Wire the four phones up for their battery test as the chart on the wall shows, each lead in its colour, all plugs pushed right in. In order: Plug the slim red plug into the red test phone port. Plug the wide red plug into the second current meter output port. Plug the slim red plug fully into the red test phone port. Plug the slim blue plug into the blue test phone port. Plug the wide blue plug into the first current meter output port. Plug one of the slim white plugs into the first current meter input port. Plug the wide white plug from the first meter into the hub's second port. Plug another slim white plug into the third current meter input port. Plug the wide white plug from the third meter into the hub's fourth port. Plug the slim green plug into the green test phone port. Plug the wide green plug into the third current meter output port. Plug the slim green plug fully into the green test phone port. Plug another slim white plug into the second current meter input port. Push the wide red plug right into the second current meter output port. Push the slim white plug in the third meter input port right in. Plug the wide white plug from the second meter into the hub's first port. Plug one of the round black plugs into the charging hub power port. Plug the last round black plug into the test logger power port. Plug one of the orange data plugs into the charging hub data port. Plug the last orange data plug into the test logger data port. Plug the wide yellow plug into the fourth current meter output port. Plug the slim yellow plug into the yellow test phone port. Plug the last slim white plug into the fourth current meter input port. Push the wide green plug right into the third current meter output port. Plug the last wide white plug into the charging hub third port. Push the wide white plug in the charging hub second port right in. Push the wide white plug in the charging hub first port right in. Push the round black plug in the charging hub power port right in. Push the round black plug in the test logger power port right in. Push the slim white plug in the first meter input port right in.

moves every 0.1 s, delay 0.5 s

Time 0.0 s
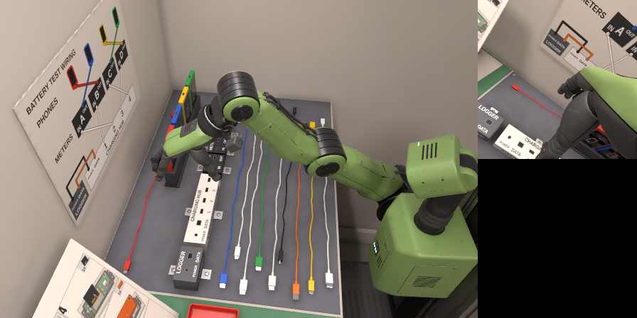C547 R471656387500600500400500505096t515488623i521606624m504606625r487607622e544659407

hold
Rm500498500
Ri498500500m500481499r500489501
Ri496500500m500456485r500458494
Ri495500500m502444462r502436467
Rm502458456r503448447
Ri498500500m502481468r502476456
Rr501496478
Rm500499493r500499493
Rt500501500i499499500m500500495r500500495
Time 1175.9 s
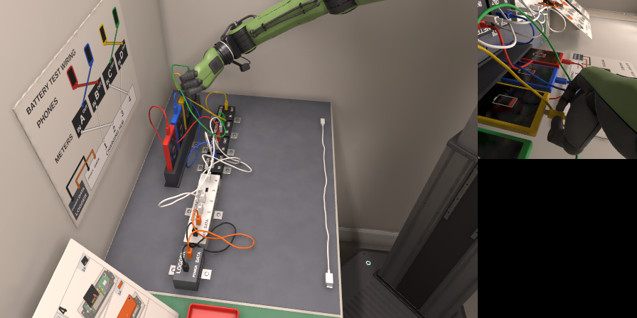C547 R458665474412547504491492401002t517534606i519557609m507545564r490543556e557600481

Rt501510495i501490494r500500499
hold
hold
hold
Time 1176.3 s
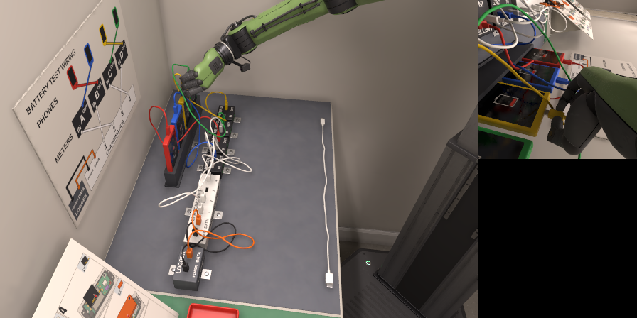C547 R458665474412547505491493401002t517534606i519557609m507545563r490543556e557600481

hold
R500501500
R500501501
R501501501
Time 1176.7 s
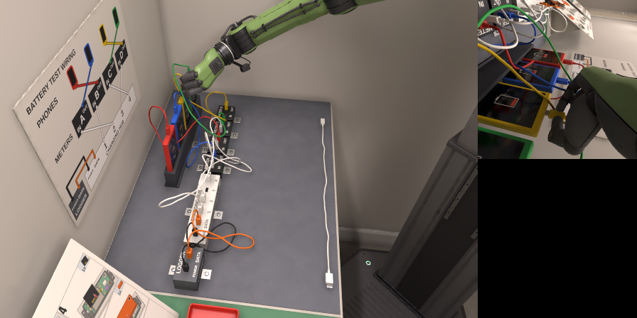C547 R458665474412547505491493401002t517534606i518557608m507545563r490543556e557601481

R501501500500500501500
R500502500
R499502500500500501500
hold
hold
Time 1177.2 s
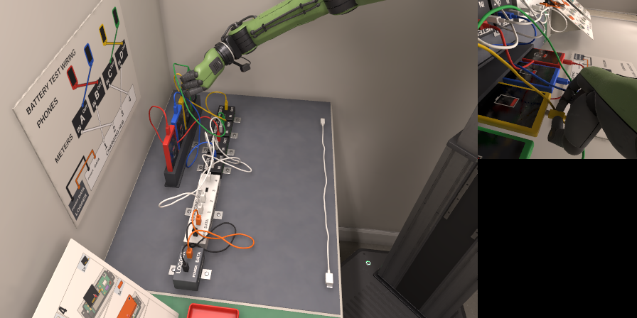C547 R458665474412547505491493401002t517534606i518557608m507545563r490543555e557601481

R499502500500501500500
hold
R500503501
R501503501
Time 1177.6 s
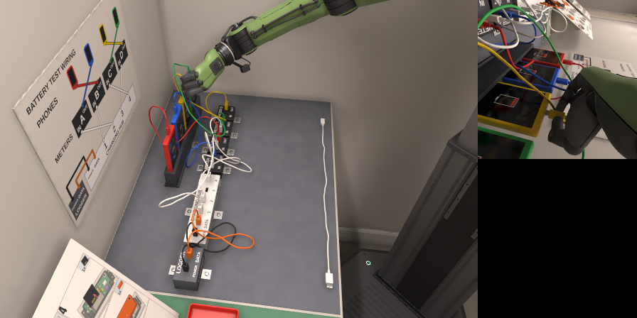C547 R458665474411545504491493401002t517534606i518557609m507545563r490543555e557601480

hold
hold
R500501501500499500500
R500500501
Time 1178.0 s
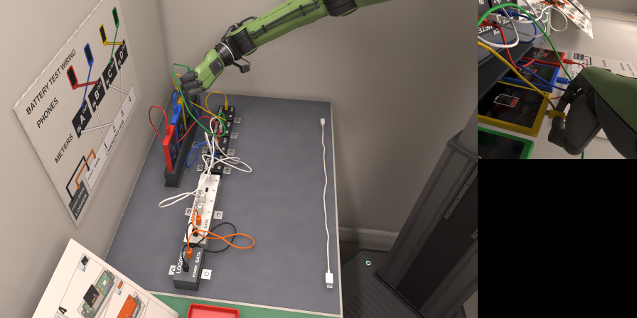C547 R457665474411545505491493401002t517534606i518557608m507545563r490543555e557601480

R499498500
R499497500500499500500
R500497500t501509496i502491495
Rt501506498i501494497
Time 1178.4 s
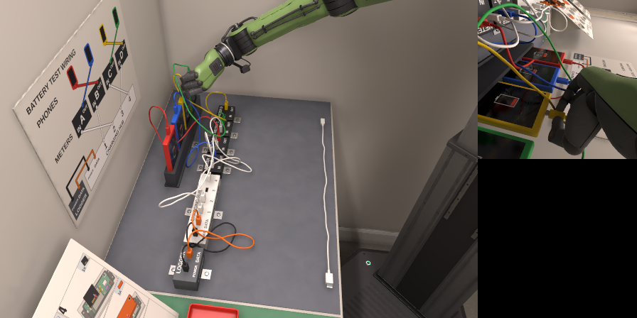C547 R458665474411545505491493401002t517534606i518557609m507545563r490543555e557602480

Rt501505498
Rr500500501
Rm500500501
hold
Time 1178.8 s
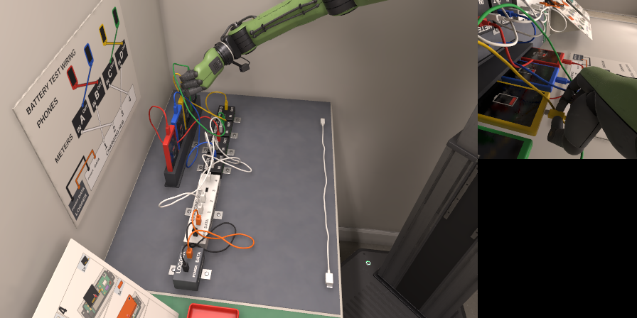C547 R457665474411545504492493401002t517534606i518557608m507545563r490543555e557601481

hold
R499500500
hold
hold
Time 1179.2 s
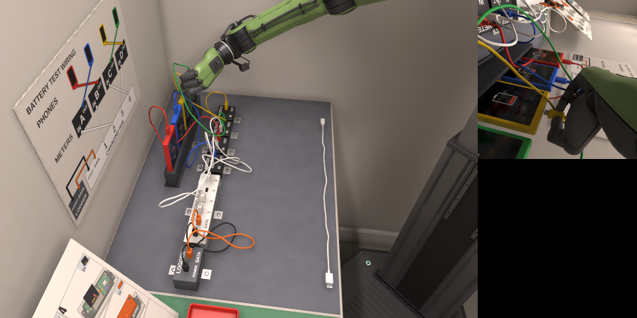C547 R457665474411545504492493401002t518534606i518557608m507545563r490543556e557601481

hold
R500496500500498498500
R500491500500497497500
R500489499500497497500
R501490498500497497500
R502493498
R501497499500499500500
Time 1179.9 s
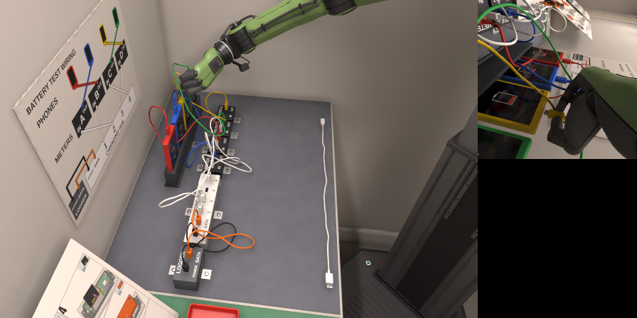C547 R457665474411545504492493401002t518534606i518557608m507545564r490543556e557601481

hold
hold
hold
hold
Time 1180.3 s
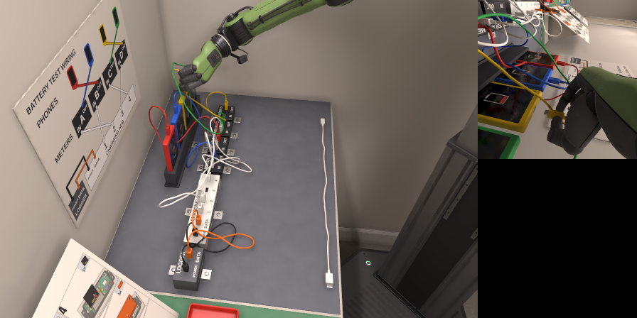C547 R457661474413550500497493400002t518534606i518557608m507545564r490543556e556596483

R500501500
R500505500e500506500
R500509500e500509500
R500508500e500508500
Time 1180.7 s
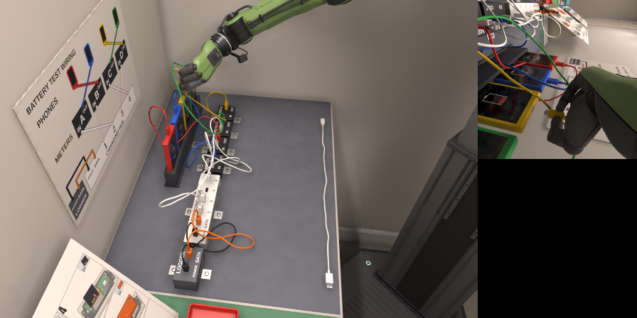C547 R457661474413549499497493400002t518534606i518557608m507545564r490543556e556596483

hold
hold
hold
R501502500
R501504500
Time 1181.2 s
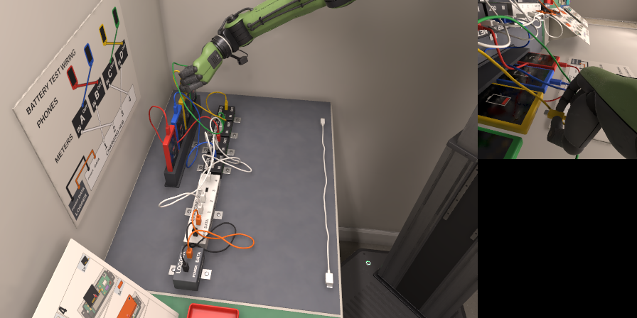C547 R457663474413549499497493400002t518534606i518557608m507545564r490543556e556598483

R501503500501500500500
hold
R501500500500501500500
R501501499
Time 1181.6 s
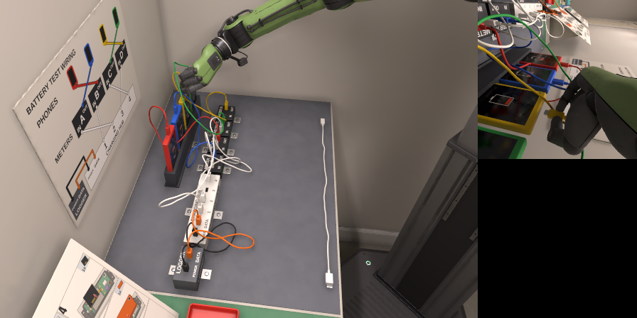C547 R457663474413549499497493400002t518534606i518557608m507545564r490543556e556599483

R500501499500501501500
hold
R500501500
R501502501
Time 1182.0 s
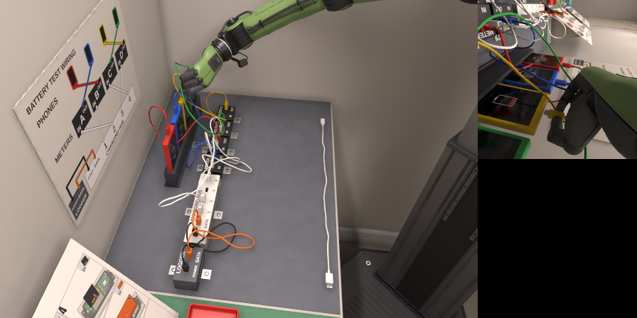C547 R458665474413549499497494400002t518534606i518557608m507545564r490543556e556599483

hold
R500501500
R500501500t500507497i501493496
R500502500t500505498i501495497
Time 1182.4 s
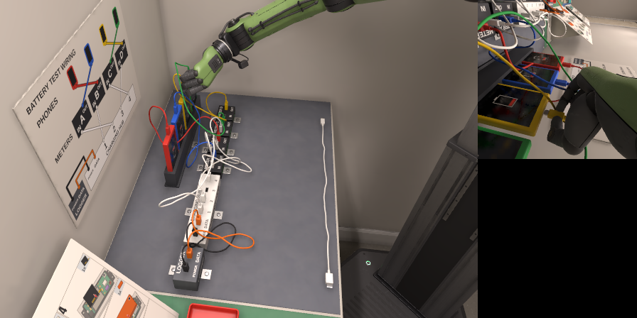C547 R458665474413549500496494400002t518534606i518557608m507545564r490543556e556600483

R501503500501501500500i501494497
R500503500t501506497i501493496m500500499
Rt502507497i502492496
Rt502508496i502491495
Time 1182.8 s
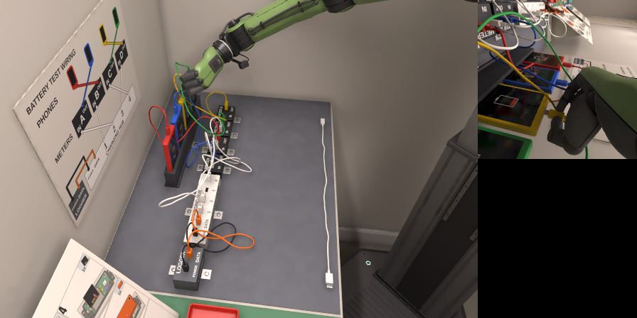C547 R458665474413548501496494400002t518534606i518557608m507545564r490543556e556600483

Rt502509496r500500499
Rt502510495i502490494
Rt502512494i502488493
Rt502515492i502485491
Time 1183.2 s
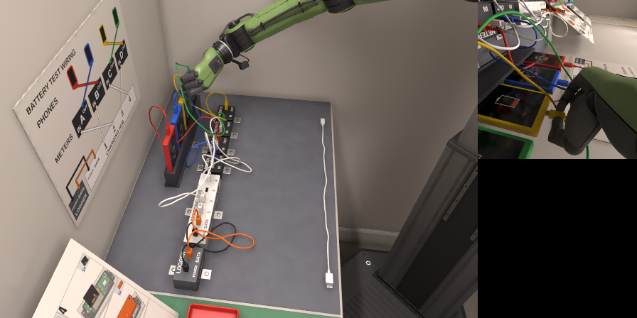C547 R458666474413548502495494400002t517534606i518557608m507545563r490543556e556600483

Rt503515492i501484490
hold
hold
Rt503516492
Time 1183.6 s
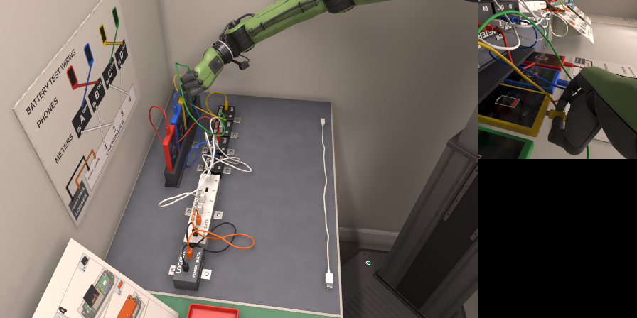C547 R458666474413548502495494400001t517534606i519557608m507545563r490543556e556601483

hold
hold
R500502500
R501502500500500501500
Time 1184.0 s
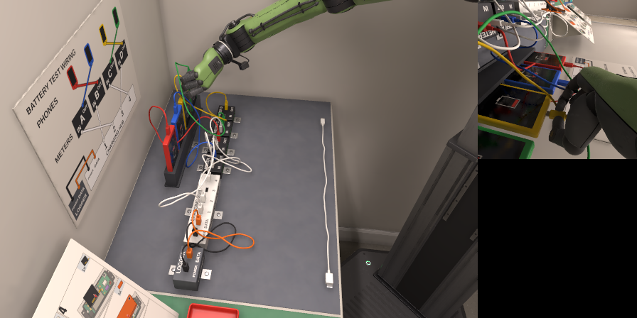C547 R458666474413549502495494400001t516535606i519558609m507545563r490543555e556601483

hold
R500502501
hold
hold
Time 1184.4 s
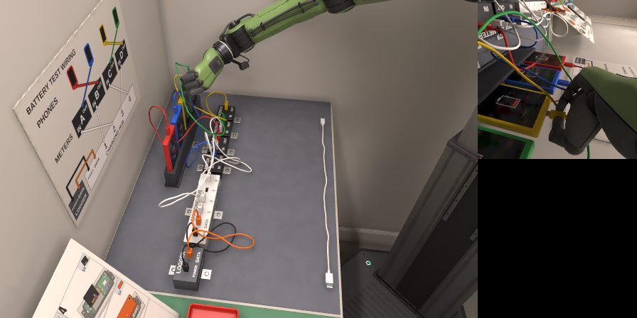C547 R458666474413549502495494400001t516535606i518558609m507545563r490543555e557601483

R500503501
hold
hold
hold
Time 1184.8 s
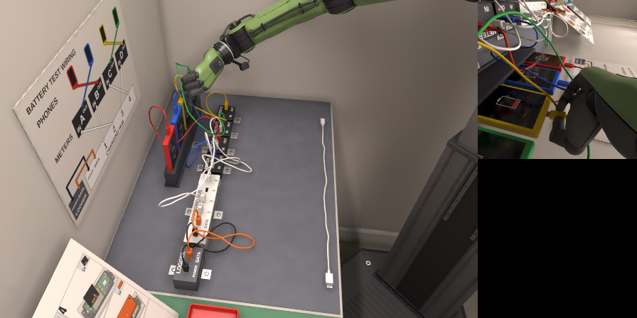C547 R458666474412548501495494400001t516535606i518558609m507545563r490543555e557601483

R500503502
hold
R500504501
hold
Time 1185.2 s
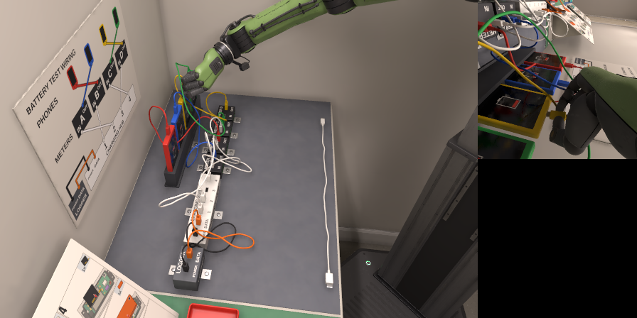C547 R458666474412548502495494400001t515535606i518558609m507545563r490543555e557601482

R500503501500500500500
hold
hold
R500503502
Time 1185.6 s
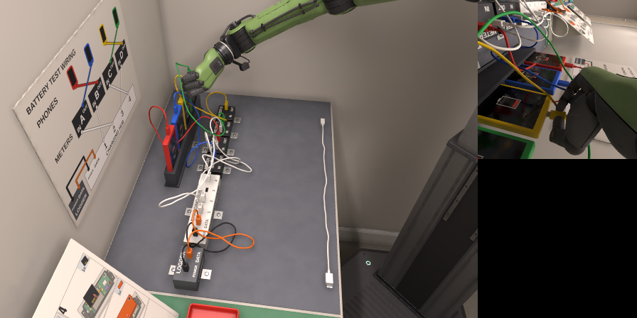C547 R458666474412548502495494400001t515535606i518558609m507545563r490543555e557601482

R499503503500501501500
hold
R500503503
R500504503
hold
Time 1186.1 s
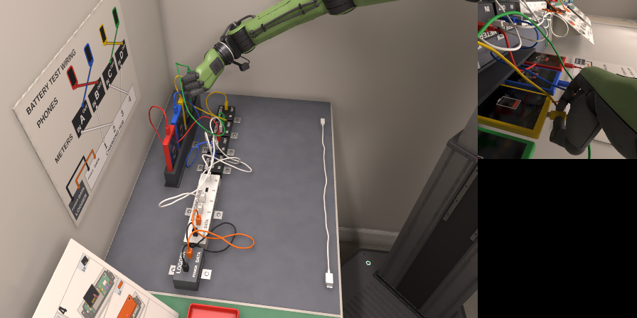C547 R458666474412547501495494400001t515535606i518558609m507545563r490543555e557601482

R499504503501501501500
hold
hold
hold
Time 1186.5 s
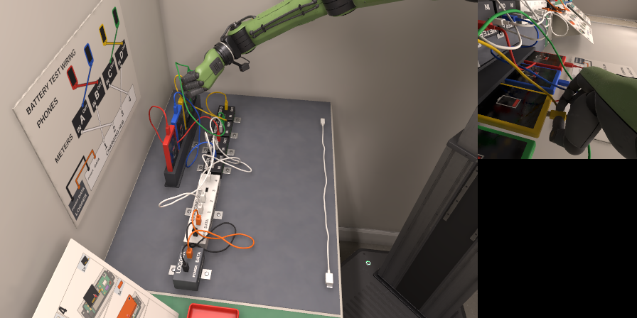C547 R458666474411547502495494400001t515535606i518558609m507545563r490543555e557602482

R500504503t504519488i504480486
Rt505520488i505479485
hold
R500505503
